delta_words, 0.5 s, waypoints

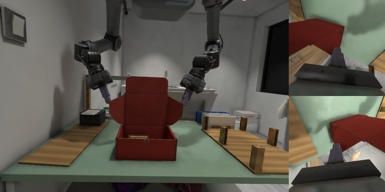R -150 106 635, 43 87 -24, 90 -43 9, 0. L 176 105 646, -41 87 -27, 91 42 -2, 0. Base. Camera 1100, 1 12 99, 100 -4 0

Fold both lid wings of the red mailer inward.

R right 17 up 8 away 6 tipnear 4 ccw 6 tipleft 2 L left 18 up 8 away 5 tipnear 3 cw 7 tipright 2 open 1 B500500500
